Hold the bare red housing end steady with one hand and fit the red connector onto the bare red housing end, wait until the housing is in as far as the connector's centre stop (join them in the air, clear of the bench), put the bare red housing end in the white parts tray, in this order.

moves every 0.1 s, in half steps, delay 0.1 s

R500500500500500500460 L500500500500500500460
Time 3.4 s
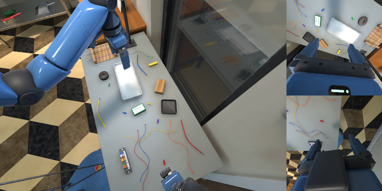C562 R517629234500600500555500416094e456583184 L471606349500600500445500584094e416571295

R497500510500484500460 L506506489500510500460
R492498529500458500460 L516516474500528500460
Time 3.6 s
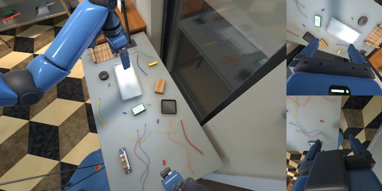C562 R517630234500600500556500417094e456583184 L471607349500600500446500584094e416571295

R489498543500440500500 L526528457500544500500
R491498547500434500460 L533536445500558500460
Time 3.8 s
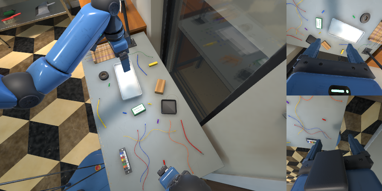C562 R516629238500600500571500430081e457583185 L473609345500600500458500591077e416572294

R491498547500434500460 L537540437500566500460
R491498547500434500460 L538542436500568500460
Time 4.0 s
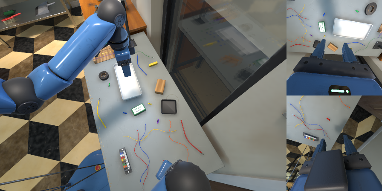C562 R515629243500600500587500450052e458582188 L477613339500600500481500598054e417573291

R490498548502434501470 L538544436500568500500
R488498547502432501500 L539542434498568499500
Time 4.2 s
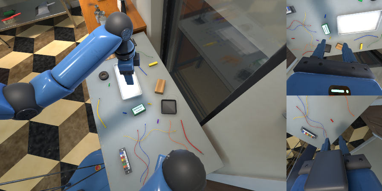C562 R514629250500600500598500480016e460581192 L482619330499600500514500599054e418574285

R490498545500432500500 L537538440498564499500
R490498545500434500500 L531534451500554500500
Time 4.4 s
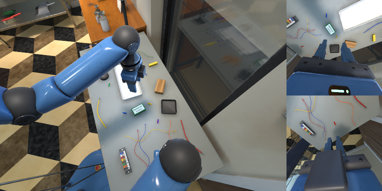C562 R513629254500600500600500500015e461580193 L486623325500600500532500595040e418575284

R488498547500434500500 L524526460501542498500
R490498548501434498500 L518520468500532497500
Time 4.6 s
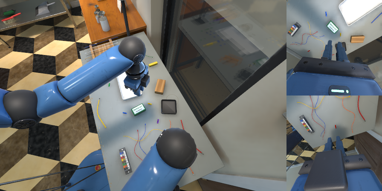C562 R512629260500600499595500531015e462578198 L490627319500600500553500585016e419575281

R491498547503434500500 L511512480498520499500
R490498545502434501500 L503504492500508500500
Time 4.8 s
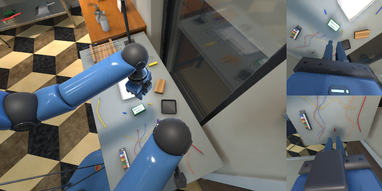C562 R511629264500600500587500549015e463578200 L491629316500600500559500581016e419575280

R490498541500440500500
R491498537500450500500
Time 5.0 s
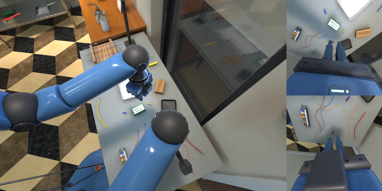C562 R510629269500600500573500569015e464576203 L491629316500600500561500579016e420575280

R494498523500466500500
hold
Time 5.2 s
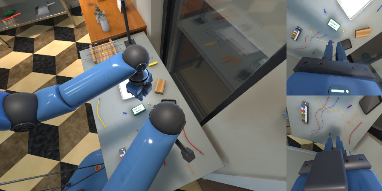C562 R509629273500600500560500580015e464575206 L491629316500600500561500579016e420575280

R499498502
hold
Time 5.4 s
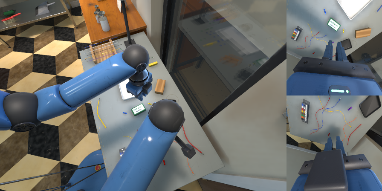C562 R509629273500600500557500582015e464574207 L491629316500600500561500579016e420575280

R500500500
B500502497
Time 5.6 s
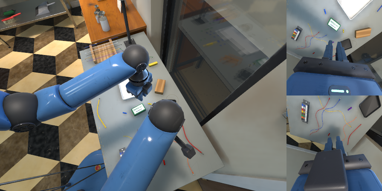C562 R509629273500600500557500582015e464574207 L491629316500600500561500580016e420575280

B501509489
B502517478
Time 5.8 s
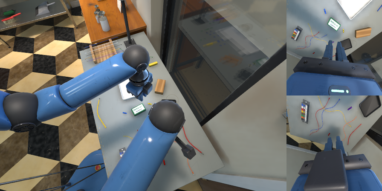C562 R509629273500600500558500581015e464574207 L492629316500600500561500579016e420575280

B503525466
B503533456
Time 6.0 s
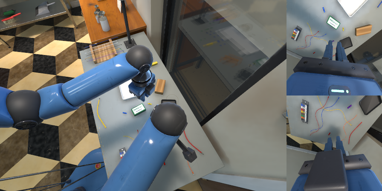C562 R510629272500600500561500579015e463574208 L494629315500600501564500576016e421575283

B504540448
B506546440
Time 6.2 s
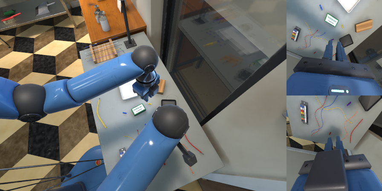C562 R511629270500600500567500574015e460574209 L498629315500600500570500572016e422575287

B507550433
B508554428
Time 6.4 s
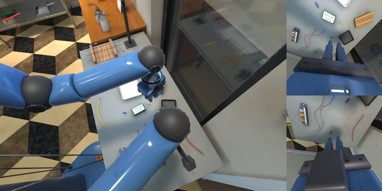C562 R511629269500600500574500567015e455574213 L503628314500600500576500564016e425575293

B508556425
B509557423
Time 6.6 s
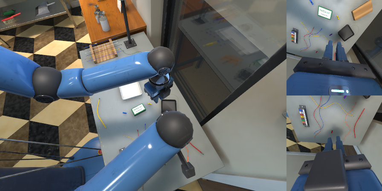C562 R513629265500600500583500556015e448574219 L512629312500600500585500553016e432575303

B508557423
B508556425
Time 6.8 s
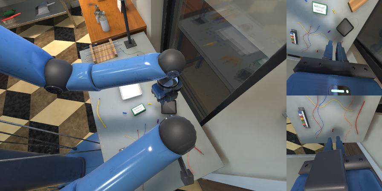C562 R513629263500600500588500548015e446574221 L516629309500600500589500545016e435575307

B507554428
B507550433
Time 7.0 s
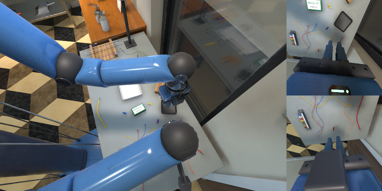C562 R514629260500600500593500536015e440574229 L523629305500600500595500532016e444575315

B506544440
B505538448
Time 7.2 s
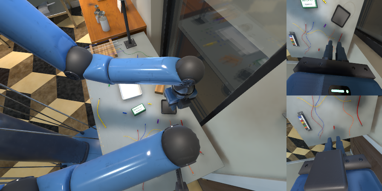C562 R514629258500600500596500529015e439574232 L527629303500600500597500525016e447575318

B504532457
B503524468
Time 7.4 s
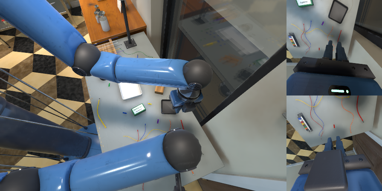C562 R514629256500600500598500521015e437574236 L530629300500600500598500517016e452575321

B501516479
B500508489
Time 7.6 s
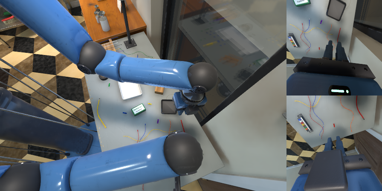C562 R515629255500600500599500517015e436574239 L533629298500600500599500513016e456575322

hold
hold
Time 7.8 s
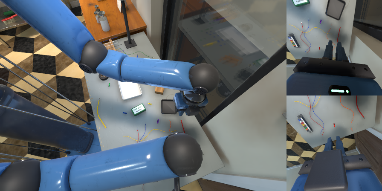C562 R514629255500600500599500516015e436574240 L533629297500600500599500512016e457575323

hold
hold
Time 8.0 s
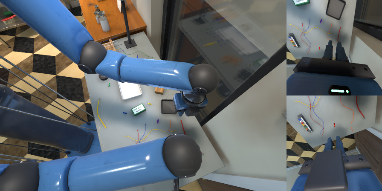C562 R514629254500600500599500516015e436574240 L532629296500600500599500512016e457575323

hold
hold
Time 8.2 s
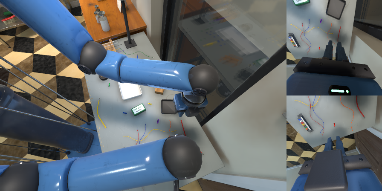C562 R514629254500600500599500516015e436574240 L533629296500600500599500512016e457575323

R499504502 L499504502
R498514499e500516500 L498514499e500516500
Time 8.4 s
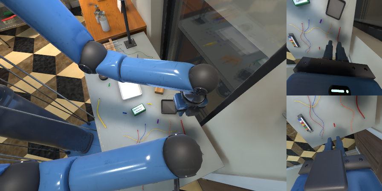C562 R514629255500600500599500516015e436574240 L533629297500600500599500512016e457575323

R498528499e500532500 L498528499e500532500
R501540498e500540500 L501538498e500540500
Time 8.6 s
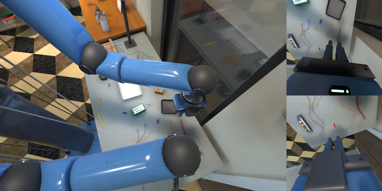C562 R514631255500600500599500516015e436576240 L532631297500600500599500512016e457576323

R502548501e500540500 L503548500e500540500
R500552500e500540500 L500552500e500540500
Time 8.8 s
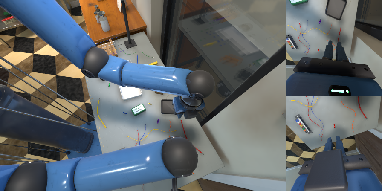C562 R514636254500600500599500516015e436580240 L533636297500600500599500512016e457581323

R500542500e500540500 L499542502e500540500
R500538500e500540500 L499538502e500540500
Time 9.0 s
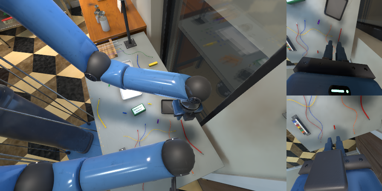C562 R514643254500600500599500516015e436587240 L533643297500600500599500512016e457587323

R500538500e500540500 L500540500e500540500
R497540500e500540500 L498540499e500540500
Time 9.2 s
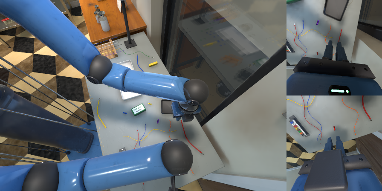C562 R514646254500600500599500516015e436589240 L533646297500600500599500512016e457589323

R500538500e500540500 L500538500e500540500
R500536500e500540500 L500536500e500540500
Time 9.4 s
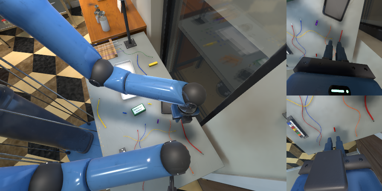C562 R514652254500600500599500516015e436596240 L533652297500600500599500512016e457596323

R500536500e500540500 L500536500e500540500
R500538500e500540500 L500538500e500540500
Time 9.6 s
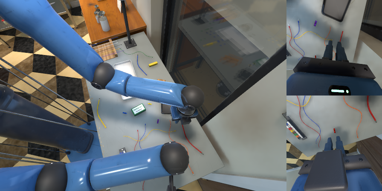C562 R514655254500600500599500516015e436598240 L533655297500600500599500512016e457598323

R500540500e500540500 L500540500e500540500
R500534500e500540500 L500534500e500540500
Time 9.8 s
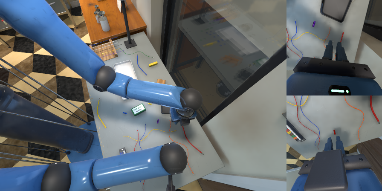C562 R514659254500600500599500516015e436602240 L533659297500600500599500512016e457603323

R500524500e500538500 L500524500e500538500
hold
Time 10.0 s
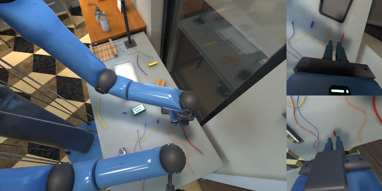C562 R514664254500600500599500516015e436609240 L533664297500600500599500512016e457609323

hold
hold
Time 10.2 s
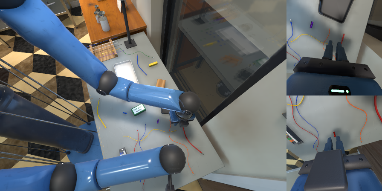C562 R514663254500600500599500516015e436609240 L533663297500600500599500512016e457610323

R497502500 L497502500
hold
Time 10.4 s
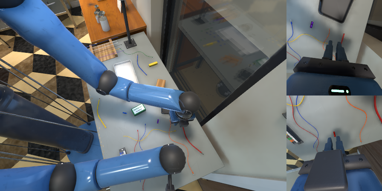C562 R514664254500600500599500516015e436609240 L533664297500600500599500512016e457610323

R500504500 L503502500
R499518504500498500500 L518508499
